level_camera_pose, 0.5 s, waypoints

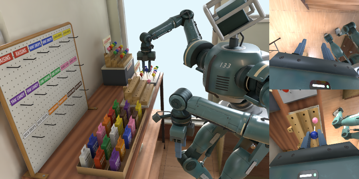R 34 515 1326, -4 100 2, 97 4 -23, 24. L 121 562 625, 0 100 0, 42 0 91, 53. Base. Camera 686, -4 44 90, 100 9 0
R508629581496600502597504477024 L530640406500600500542500591053 B500500500

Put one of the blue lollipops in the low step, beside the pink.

R509642577496600501597505477021
